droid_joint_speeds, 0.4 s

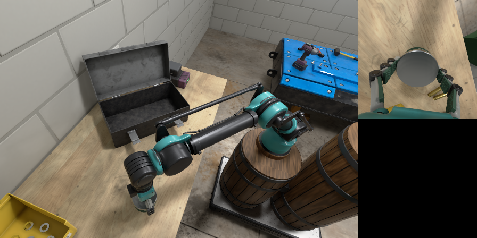R joints -50 50 91 0 90 1, 752 599 60, 0 -1 -100, -75 66 0, 91. Camera 607 806 824, 16 -63 -76, -94 -34 8

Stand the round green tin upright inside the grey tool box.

[0.10, -0.07, -0.46, 0.00, 0.00, -0.10, 0.30]
